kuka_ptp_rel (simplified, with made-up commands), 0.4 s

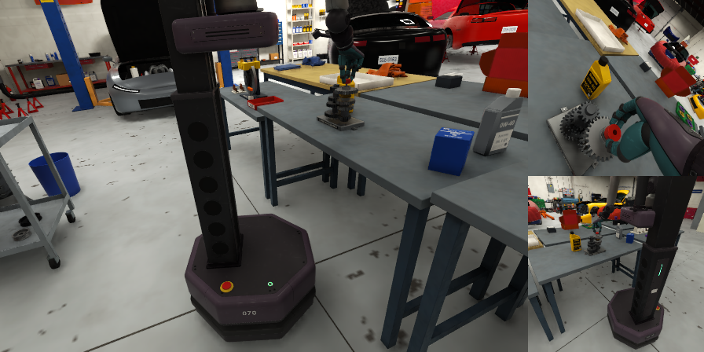R joints -26 54 3 115 -20 -26 2, 436 268 859, 1 0 -100, 69 73 1, 24, tips 15 26 124, 24 65 125, 6 66 125, -10 43 56, -22 42 51. Torso joints 786. Base. Camera 104 -876 1059, -2 88 -47, 100 -2 -7

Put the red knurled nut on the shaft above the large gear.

PTP_REL {A1 -0.35, A2 1.22, A3 -0.27, A4 -0.44, A5 0.43, A6 -0.80, A7 -0.29}
GRIP(9.8)
